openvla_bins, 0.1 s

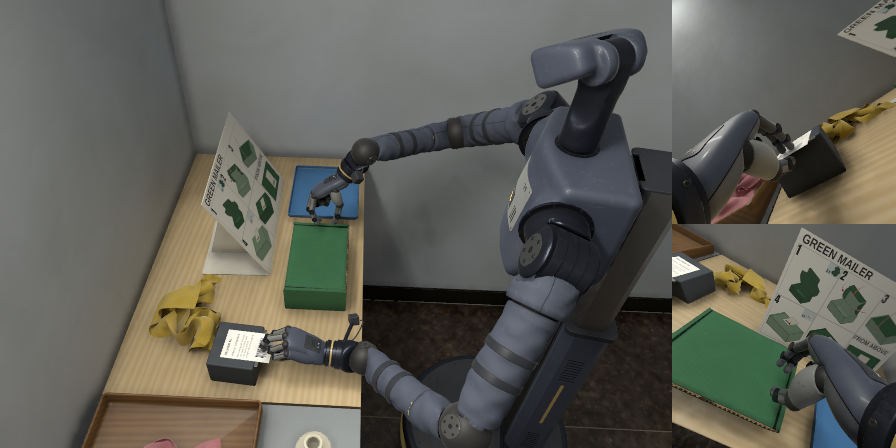R -29 -13 1477, 0 87 50, -100 -2 4, 29, tips 15 23 124, 24 69 125, 6 66 125, -10 40 66, -21 39 59. L -154 286 1240, -82 33 47, 56 64 52, 8, tips 15 -33 124, 24 -55 125, 7 -57 125, -10 -40 66, -22 -39 59. Base. Camera 1949, 1 -72 -69

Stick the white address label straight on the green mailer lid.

123 122 131 123 127 128 55 128 129 128 128 127 128 128 127 128 128 128 128 128 128 128 128 128 128 128 128 128 2 128 127 128 128 128 128 128 129 128 128 128 128 128 128 128 128 128 128
